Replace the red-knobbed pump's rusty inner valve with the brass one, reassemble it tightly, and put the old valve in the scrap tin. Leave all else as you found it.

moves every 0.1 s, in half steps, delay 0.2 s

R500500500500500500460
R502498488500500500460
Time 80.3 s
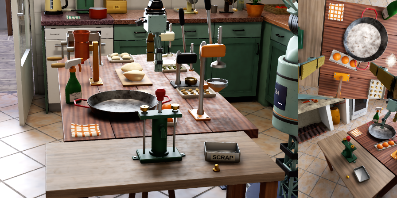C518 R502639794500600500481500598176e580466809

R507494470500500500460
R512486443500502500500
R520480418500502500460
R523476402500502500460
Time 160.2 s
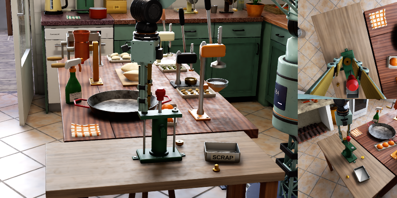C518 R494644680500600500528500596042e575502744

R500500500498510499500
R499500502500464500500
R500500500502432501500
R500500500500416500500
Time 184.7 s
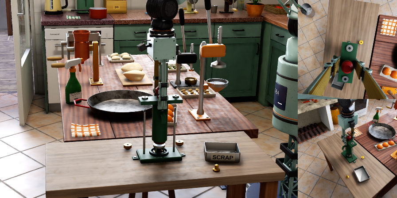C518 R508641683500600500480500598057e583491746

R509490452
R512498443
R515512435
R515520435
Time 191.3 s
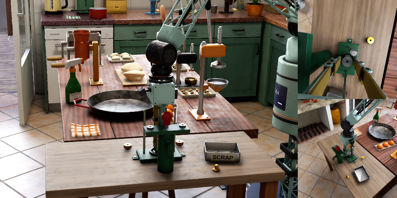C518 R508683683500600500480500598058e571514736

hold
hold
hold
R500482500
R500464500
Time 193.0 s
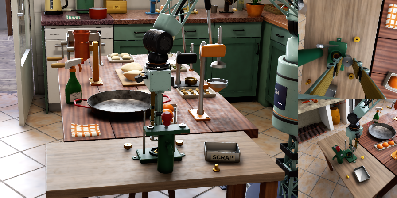C518 R505676700500600500480500598044e570505746

R495522532
R495524519
R498526510
R499528504
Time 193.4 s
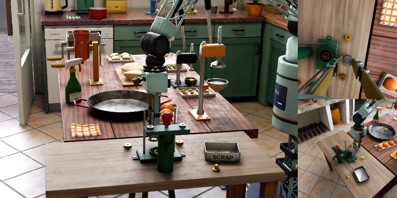C518 R503681710501600500480500598044e566505752

R500526500
R500522500
hold
hold
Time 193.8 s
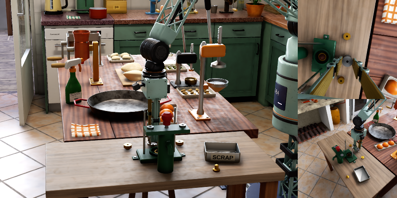C518 R502687711500600500480500598044e564509751

hold
R500502500500500500513
hold
hold
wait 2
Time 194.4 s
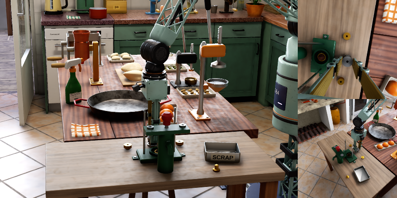C518 R502688711500600500480500598044e563510751

hold
R500496500
R500482500
R501468498
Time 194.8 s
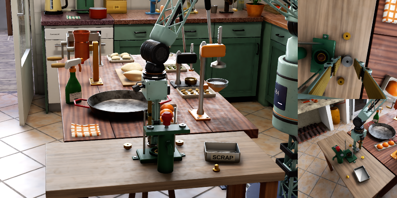C518 R502688711500600500480500598057e563510751

R504460484
R508464467
R512474438
R516484416
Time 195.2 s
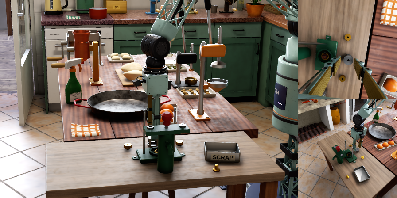C518 R503681709500600500480500598057e566507751

R520494405
R519496409500500500468
R513498430
R509500452
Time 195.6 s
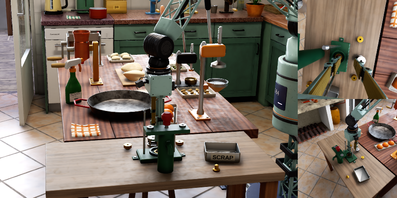C518 R506678692500600501480499598057e570508743

R504500478
hold
hold
hold
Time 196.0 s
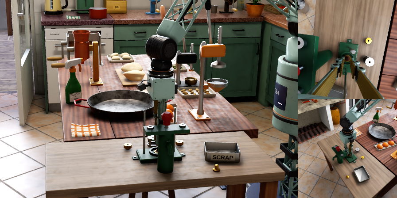C518 R508678683500600501480499598025e573511737

hold
hold
R498518499
R498536499
R500542500
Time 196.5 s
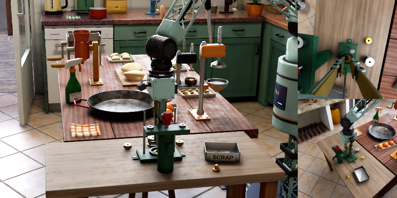C518 R508678683500600500480500598025e573511737

R502532501
R501516498
hold
hold
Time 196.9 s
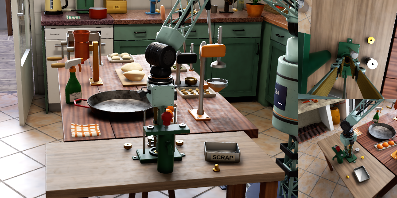C518 R508685683500600501480500598025e571516736

R501498503499500502475
hold
R500500500
hold
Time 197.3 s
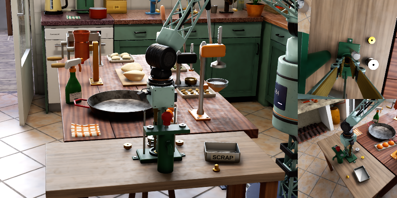C518 R508686683500600500480500598025e571516735

hold
hold
hold
hold
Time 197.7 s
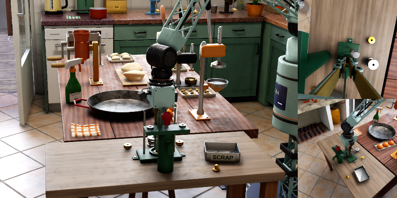C518 R508686683500600500480500598012e571516735

R500482500
R501464504
R504446523
R509444544
R522456563
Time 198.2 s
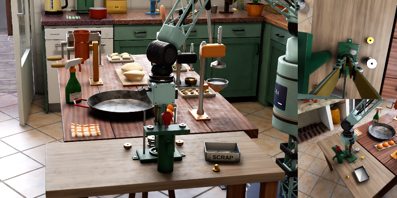C518 R508681684499600500480500598012e572513736

R533466572
R555480560
R573490539
R591500512
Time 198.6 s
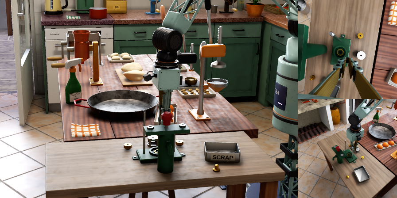C518 R512673695498600499480501598012e575500745

R602504490
R605508475
R604510466
R601512462
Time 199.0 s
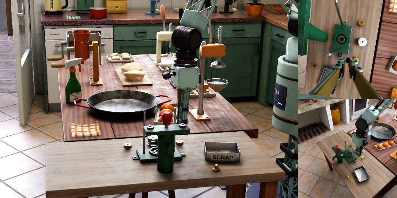C518 R530672699498600499480500598012e584492745

R599510462
R599508462
R592508463
R572508473
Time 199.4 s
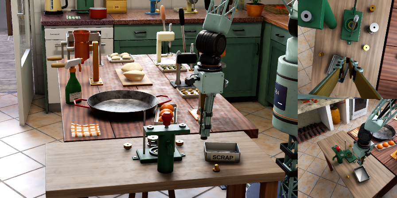C518 R554674691498600500480499598012e595489736

R547504483
R524502492
hold
hold
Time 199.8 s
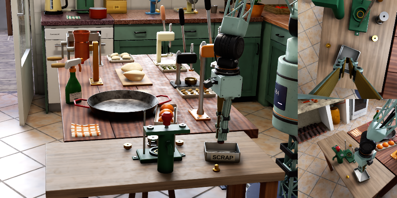C518 R567676686498600501480499598012e604487730

hold
R500522500
R500544500
R500558500
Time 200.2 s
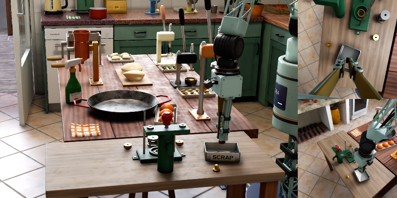C518 R568676686500600500480500598012e603488730

R499552502
R499540502
R500526500
R502510501
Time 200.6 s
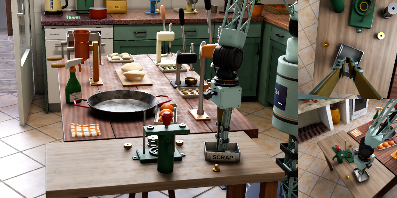C518 R568686686500600501480499598012e600495726

R500504500
hold
hold
R500500500
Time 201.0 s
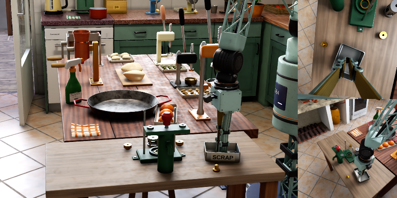C518 R568689686500600500480500598012e599497724

hold
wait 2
R500500500500500500513
hold
hold
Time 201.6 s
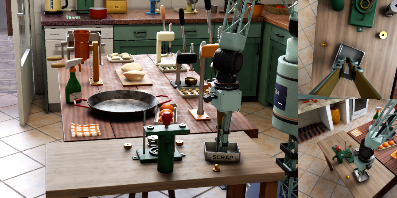C518 R568689686500600500480500598012e599497724

hold
hold
hold
R500494500
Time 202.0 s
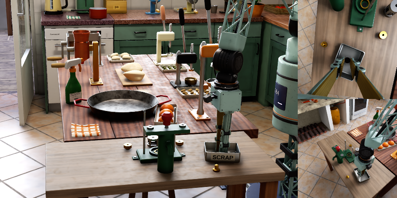C518 R568689686500600500480500598025e599497724

R500476500
R498460495
R495454483
R488462464
R480476433
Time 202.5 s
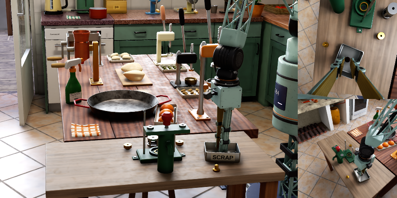C518 R568685686499600500480500598025e600494726

R472494407501500498507
R470510395
R471514404
R478516426
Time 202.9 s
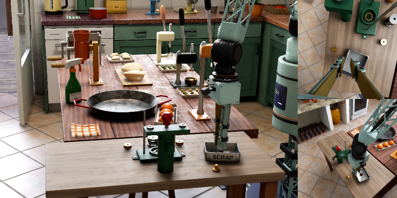C518 R564679673500600501480499598025e602495724

R487514453
R495508479
hold
hold
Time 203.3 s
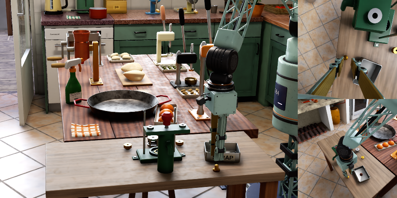C518 R559682658501600502480498598032e601505716

hold
R501520496
R503536492
R502544494
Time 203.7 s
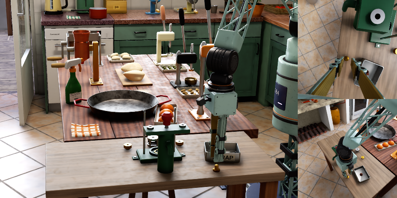C518 R559682657500600500480500598032e601505716

R503530499
R500516500
hold
R500500500
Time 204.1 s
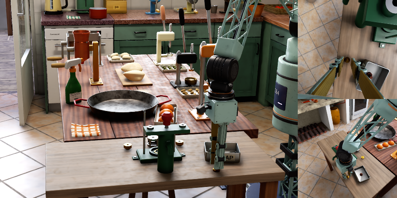C518 R560689656500600501480499598032e600510713

R500500500499500502468
hold
R500498500500500500500
hold
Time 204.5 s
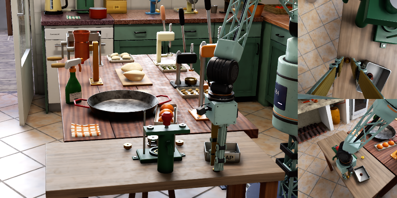C518 R560690656500600500480500598032e600510713

hold
hold
hold
hold
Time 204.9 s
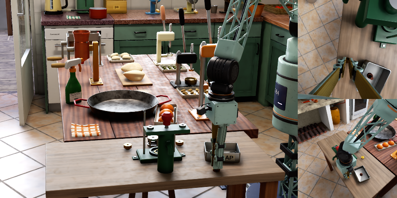C518 R560690656500600500480500598012e600510713

R499484502
R497470503
R487464512
R474472525
R454476545
R438474565
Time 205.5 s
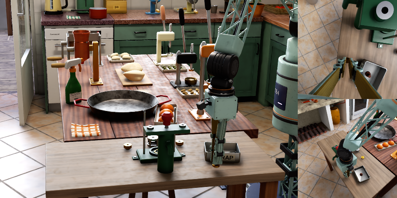C518 R558685657499600500480500598012e600507715

R432482580
R436488587
R442490594
R445490599
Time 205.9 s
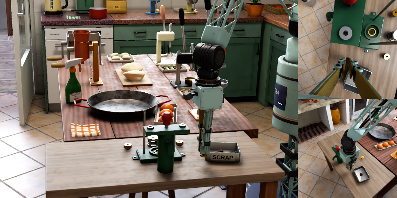C518 R549681667500600500480500598012e593502724

R446492600
R446496595
R448494577
R450494554
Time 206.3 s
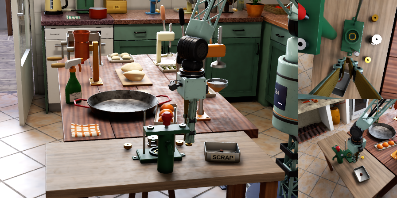C518 R535679689500600499480501598012e584498737

R449496528
R443498509
R441496491
R442496477
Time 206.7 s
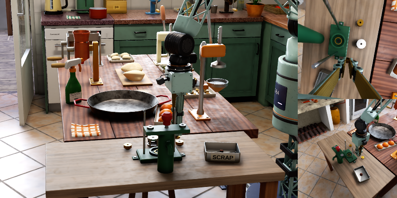C518 R524678702501600499480501598012e578497745

R452498461
R464502448
R476508438
R485516437
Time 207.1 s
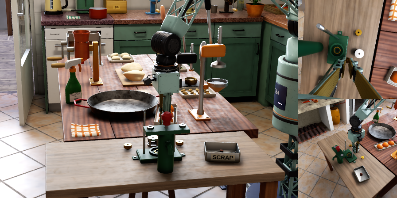C518 R512677698501600501480500598012e573503745

R490522447
R494526464
R497518480
hold
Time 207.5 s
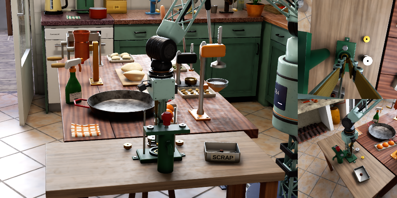C518 R508680685501600502480499598012e572512737

hold
hold
R500506500
R500512500
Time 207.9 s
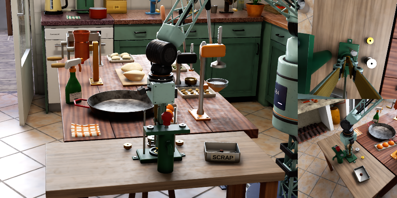C518 R508682683500600500480500598012e572513736

R500516500
R500514500
R500510500
R500508500
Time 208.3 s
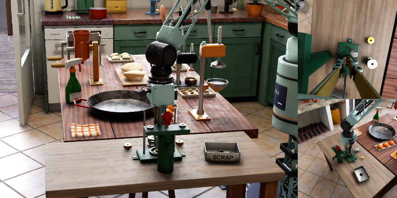C518 R508684683500600500480500598012e571515736

R500504500
hold
hold
R500502500500500500513
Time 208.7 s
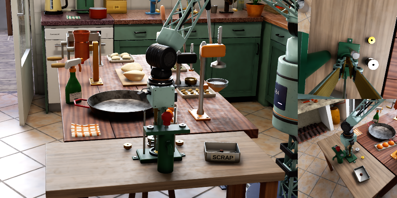C518 R508686683500600500480500598012e571516735

hold
hold
hold
hold
hold
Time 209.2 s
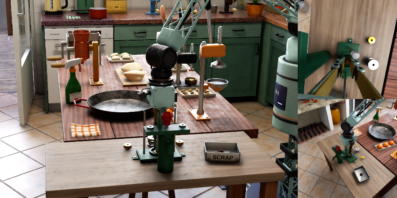C518 R508686683500600500480500598025e571516735

R500490500
R500476500
R499464508
R495464524
R490474550500500500532
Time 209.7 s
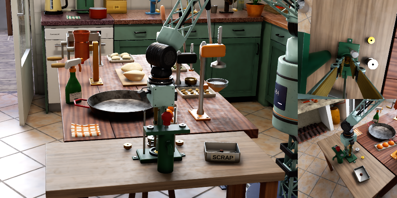C518 R508685683500600500480500598025e571514736

R485488575
R482498589
R481506593
R483506581
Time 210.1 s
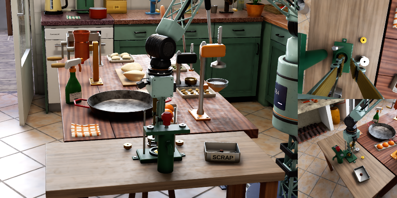C518 R507678690499600500480500598025e571508742

R489504560
R495502532
R498502512
hold
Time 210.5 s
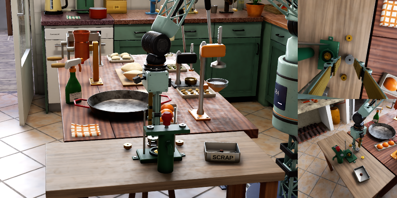C518 R503679708499600499480501598057e567504752

R500500500503500499500
hold
hold
R500518500
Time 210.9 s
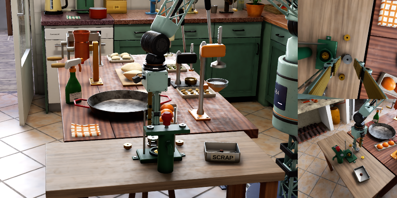C518 R502679711500600500480500598057e566504753

R500536500
R500544500
R502532501
R502516501
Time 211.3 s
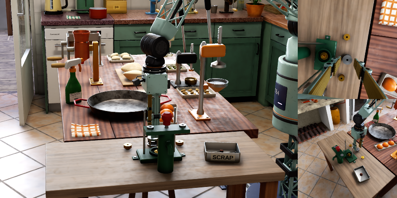C518 R502683711500600500480500598057e565507752

hold
hold
R498498499500500500477
hold
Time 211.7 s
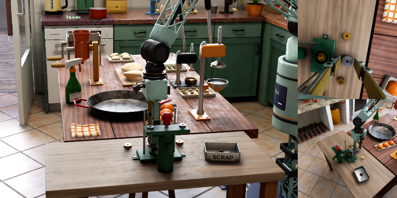C518 R503687711500600500480500598057e563510751

R500500500
hold
hold
hold
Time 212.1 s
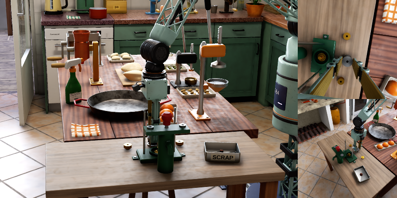C518 R502687711500600500480500598044e563510751

R500488500
R500476500
R502470494
R502474488
R504476478
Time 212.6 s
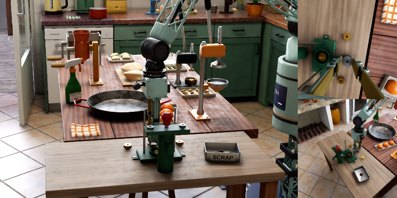C518 R502685711500600500480500598044e564508751

R506472466
R509470446
R515468429
R517470425
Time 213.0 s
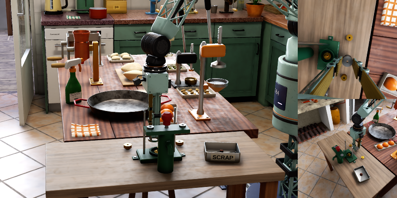C518 R503679706500600500480500598044e567506750

R514478433
R509488446
R507496458
R505502468
